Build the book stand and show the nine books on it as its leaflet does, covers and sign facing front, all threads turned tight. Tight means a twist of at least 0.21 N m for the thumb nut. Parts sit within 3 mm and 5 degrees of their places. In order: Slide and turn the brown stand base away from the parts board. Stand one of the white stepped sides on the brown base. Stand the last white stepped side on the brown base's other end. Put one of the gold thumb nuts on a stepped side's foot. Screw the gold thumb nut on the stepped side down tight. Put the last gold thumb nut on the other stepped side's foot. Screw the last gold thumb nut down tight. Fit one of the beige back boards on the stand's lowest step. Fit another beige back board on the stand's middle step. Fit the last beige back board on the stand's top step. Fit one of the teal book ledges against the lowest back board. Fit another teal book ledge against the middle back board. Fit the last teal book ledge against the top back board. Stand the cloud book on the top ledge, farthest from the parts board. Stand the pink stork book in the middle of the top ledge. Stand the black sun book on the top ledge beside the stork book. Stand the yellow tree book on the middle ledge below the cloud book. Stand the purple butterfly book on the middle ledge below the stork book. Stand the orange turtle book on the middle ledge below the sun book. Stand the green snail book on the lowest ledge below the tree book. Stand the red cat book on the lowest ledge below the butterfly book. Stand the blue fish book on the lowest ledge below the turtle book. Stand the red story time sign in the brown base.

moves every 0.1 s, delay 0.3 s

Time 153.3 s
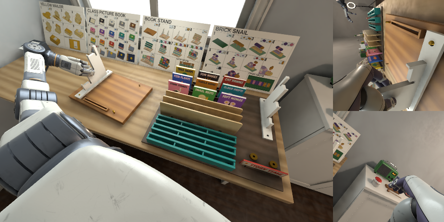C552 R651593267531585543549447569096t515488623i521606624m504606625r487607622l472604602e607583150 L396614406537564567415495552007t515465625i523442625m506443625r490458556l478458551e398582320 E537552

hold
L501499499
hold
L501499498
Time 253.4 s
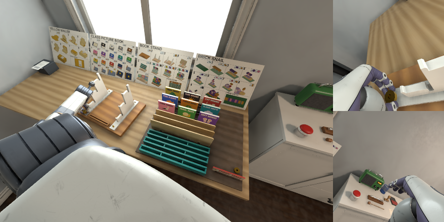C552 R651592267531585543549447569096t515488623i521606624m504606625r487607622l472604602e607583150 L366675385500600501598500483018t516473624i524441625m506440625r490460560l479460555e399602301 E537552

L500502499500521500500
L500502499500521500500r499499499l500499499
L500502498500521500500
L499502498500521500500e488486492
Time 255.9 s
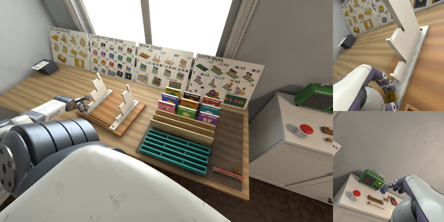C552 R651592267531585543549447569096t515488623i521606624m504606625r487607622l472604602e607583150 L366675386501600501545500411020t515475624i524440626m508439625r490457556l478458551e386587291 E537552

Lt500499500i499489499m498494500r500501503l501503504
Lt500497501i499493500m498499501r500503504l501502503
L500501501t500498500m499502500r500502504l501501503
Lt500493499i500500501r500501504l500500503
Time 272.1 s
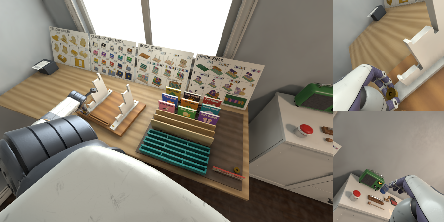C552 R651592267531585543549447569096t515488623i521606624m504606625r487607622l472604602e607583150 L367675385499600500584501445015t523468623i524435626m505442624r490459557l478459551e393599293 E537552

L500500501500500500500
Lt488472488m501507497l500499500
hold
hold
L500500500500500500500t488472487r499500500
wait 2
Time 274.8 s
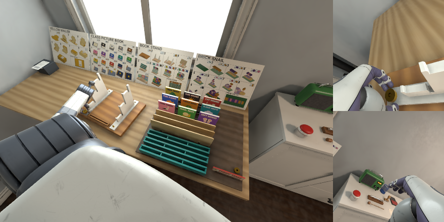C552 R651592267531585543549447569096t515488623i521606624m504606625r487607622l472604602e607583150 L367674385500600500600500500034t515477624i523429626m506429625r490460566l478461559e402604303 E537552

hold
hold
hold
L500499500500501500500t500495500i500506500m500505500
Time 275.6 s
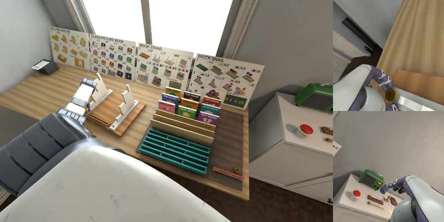C552 R651592267531585543549447569096t515488623i521606624m504606625r487607622l472604602e607583150 L367674385500600500593500536028t515475624i523432626m506432625r490460566l478461559e412604316 E537552

L500500500500501500500t500499499i500503499m500501499
L501500500500508500500t501487496i499509497m499506497r500500499l501500499
L501500500500514500500t502474491i498514496m499512495r500500497l501500497
L500500500500518500500t503467487i497518494m499516493e484500480
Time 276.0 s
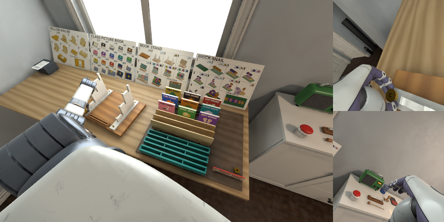C552 R651592267531585543549447569096t515488623i521606624m504606625r487607622l472604602e607583150 L367674385500600500593500536023t516472625i524434626m507436626r490460566l478461559e411604316 E537552

L500500500500519500500t501476491i498514496m500512495r500500497l501500497
L500500500500520500500t499475491i498514495r500500497
L500500500500519500500t498472488i498516494m500512494r500500497l500500498
L500500501500519500500t497469487i498518494m500513494r500500497l500500498
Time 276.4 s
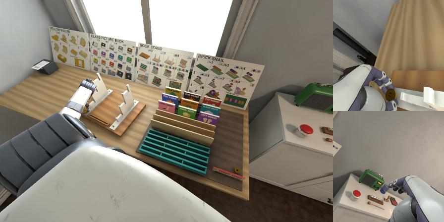C552 R651592267531585543549447569096t515488623i521606624m504606625r487607622l472604602e607583150 L367674385500600500598500518018t518470624i523436625m506437625r490460563l479461556e408605311 E537552

L500500501500518500500t495469487i498518493r500500497l500500498
L500499501500515500500l500499498
L500499501500510500500t492470487r500499498
L500499502501508500500
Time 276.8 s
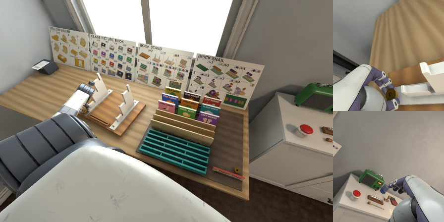C552 R651592267531585543549447569096t515488623i521606624m504606625r487607622l472604602e607583150 L367674385500600500600500492017t522469624i523436626m506439624r490460560l479460554e402604303 E537552

L500499502501507500500t490470486m500510495l500499499
L500499502500507500500r499499499
L501499503500507500500
L501499503500507500500
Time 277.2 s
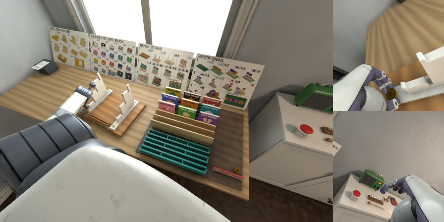C552 R651592267531585543549447569096t515488623i521606624m504606625r487607622l472604602e607583150 L367674385500600500598500478017t523470624i523435625m506440624r491459557l479459552e399603299 E537552

L501499503501508500500t497471488i498520493m500509496r500498499
L500500501500499500500
hold
hold
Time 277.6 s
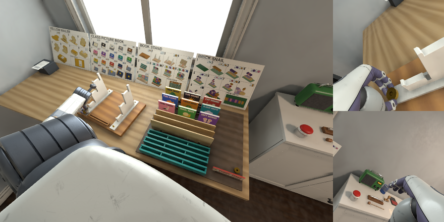C552 R651592267531585543549447569096t515488623i521606624m504606625r487607622l472604602e607583150 L367674384499600499596500470017t516469623i523434626m506440624r490459557l478459551e398602297 E537552

hold
hold
L500500500500500500500
hold
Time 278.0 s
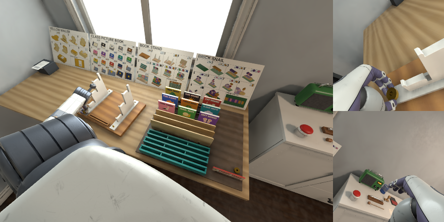C552 R651592267531585543549447569096t515488623i521606624m504606625r487607622l472604602e607583150 L367674384499600499596501473017t515469623i523435626m506440624r490457556l478459551e398603297 E537552

hold
hold
L500500500500500500500
hold
hold
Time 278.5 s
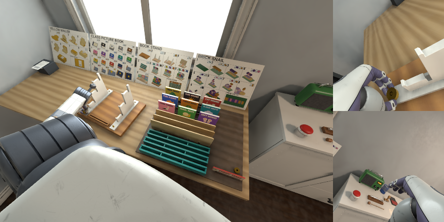C552 R651592267531585543549447569096t515488623i521606624m504606625r487607622l472604602e607583150 L367674384499600499596501473017t515469623i523435626m506441624r490457556l478459551e398603297 E537552

hold
L500500500500498500500t498474490i498519494m500507497
L500500501500496500500t498488497i499509498m500503499
L501500501500494500500t500501500i500499500m500499500
L501500501500494500500t500502500i500497500m500498500
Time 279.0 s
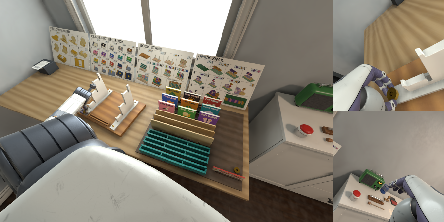C552 R651592267531585543549447569096t515488623i521606624m504606625r487607622l472604602e607583150 L367674384499600499597501474017t515469623i523435626m506441624r490457556l478459551e398603297 E537552

L501501501500496500500t500504500i500495500m500496500
Lt500507500i500494500m500492500r500501502l500501502
Li500497499m500490500r500502506l500501503
L500500499t500503500m500493500r500501505
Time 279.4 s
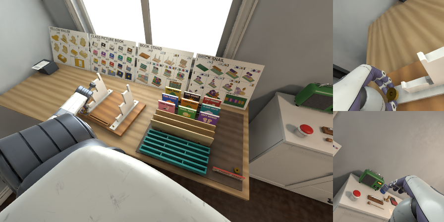C552 R651592267531585543549447569096t515488623i521606624m504606625r487607622l472604602e607583150 L367674384499600500598501482022t515471624i523432626m506438625r490457556l478459551e400603299 E537552

Li500501500m500498501r500501503l501501505
Lr500500502
Lr500500502l501501504
L499500501r500500502l500500502
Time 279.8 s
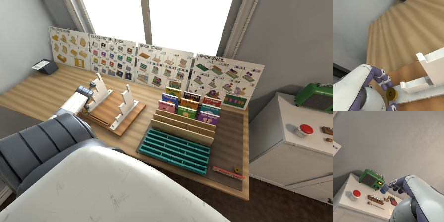C552 R651592267531585543549447569096t515488623i521606624m504606625r487607622l472604602e607583150 L367674384499600499598501482034t515477624i523428625m506428625r490459561l478460554e400604300 E537552

L499500503r500500502
L499499504500491500500r500500502l500500501
L499500503500477500500
L500500501500466500500r500501501
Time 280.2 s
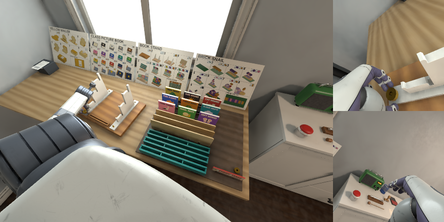C552 R651592267531585543549447569096t515488623i521606624m504606625r487607622l472604602e607583150 L367674384499600499598501482033t515477624i523429626m506429625r490459564l479461559e400604300 E537552

L500500500500461500500
L501500500500468500500
L500500500500483500500
hold
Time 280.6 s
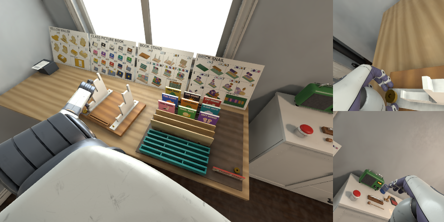C552 R651592267531585543549447569096t515488623i521606624m504606625r487607622l472604602e607583150 L367674385500600500599500515033t515477624i523429626m506429625r490460566l479461560e406605308 E537552

hold
L500499500
hold
Lt500496501i500505500m500505500
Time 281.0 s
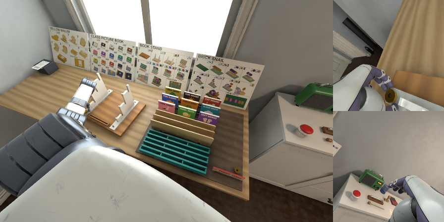C552 R651592267531585543549447569096t515488623i521606624m504606625r487607622l472604602e607583150 L367674385500600500593500537033t515477624i523429626m506429625r490460566l479461560e412604317 E537552

hold
L501500501t500496500i500506500m500506500
Lt500494500i500506500m500505500
Li500506500m500505500
